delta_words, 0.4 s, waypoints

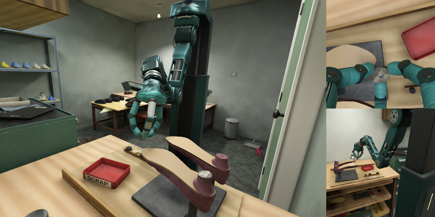R -46 181 425, -11 94 -32, -25 29 93, 22, tips 0 -19 151, 17 10 152, -16 9 151. Base. Camera 373, 1 24 97, 100 -5 0

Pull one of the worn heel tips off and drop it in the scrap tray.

R left 66 down 55 away 16 tipaway 2 cw 16 tipright 3 close 15t500520490i473484482m525487484 B500500500
